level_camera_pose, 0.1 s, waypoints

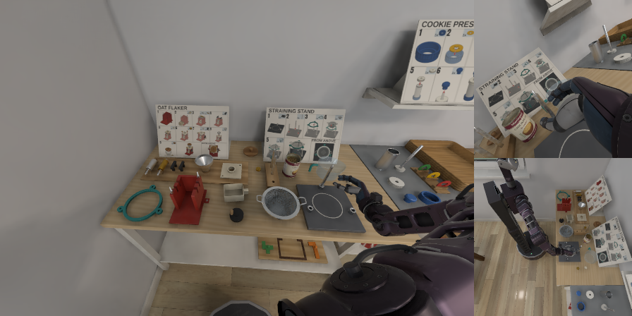R 408 496 410, -63 28 73, 76 1 65, 31, tips 13 17 105, 20 61 105, 6 62 105, -8 34 55, -18 34 49. Base. Head -23 42. Camera 1438, 0 67 74, 100 0 0
R602624352437528573576501565031t500500500i500500500m500500500r500500500l500500500 B500500500 E500500

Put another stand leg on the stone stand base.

R593624352436528571574500567031r500500501 B500501500 E502501
